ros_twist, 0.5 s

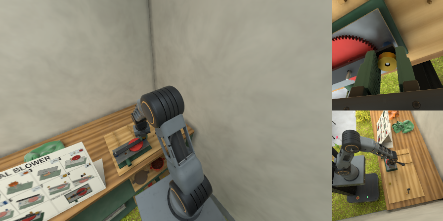R 462 41 106, 0 0 -100, -17 -99 0, 24. Base. Camera 12 125 737, 64 -37 -67, -50 -87 0

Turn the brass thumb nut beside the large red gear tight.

twist: {linear: {x: -0.001, y: -0.001, z: 0.000}, angular: {x: 0.00, y: 0.00, z: -0.40}}
gripper: {position: 0.000}
cmd_vel: {linear: {x: 0.000, y: 0.000}, angular: {z: 0.000}}
